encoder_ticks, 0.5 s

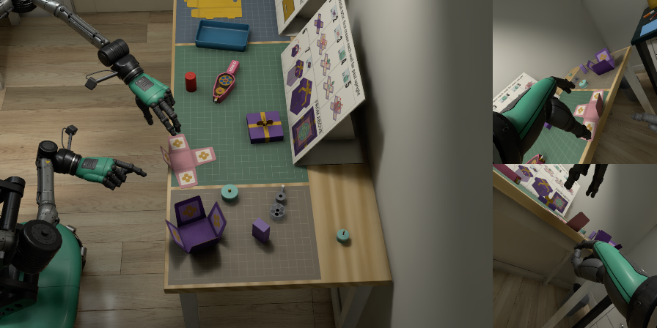R joints 64 3 -105 94 -17 -109 110, 457 79 736, 57 -13 -81, 78 -21 59, 0, tips 33 78 95, 29 110 121, 5 40 64, -10 38 59, -22 38 55. L joints 96 68 -94 111 91 -20 -8, 572 143 902, 30 -30 -91, -63 66 -42, 96, tips 16 8 124, 23 -106 124, 6 -102 126, -10 -39 64, -21 -38 59. Torso joints 185. Base. Camera 719 -888 2154, 4 58 -81, 100 -6 1
2778,2078,853,3118,1859,804,3295,0,33,78,95,29,110,121,5,40,64,-10,38,59,-22,38,55,3143,2822,976,3310,3087,1816,1959,96,16,8,124,23,-106,124,6,-102,126,-10,-39,64,-21,-38,59,185,0,0,2048

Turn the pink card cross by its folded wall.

2778,2078,852,3118,1859,804,3295,0,33,78,95,29,109,121,5,40,63,-10,38,59,-22,38,55,3127,2825,977,3367,2748,1802,2321,74,15,-4,124,23,-90,125,6,-92,125,-10,-40,66,-21,-39,60,185,0,0,2048
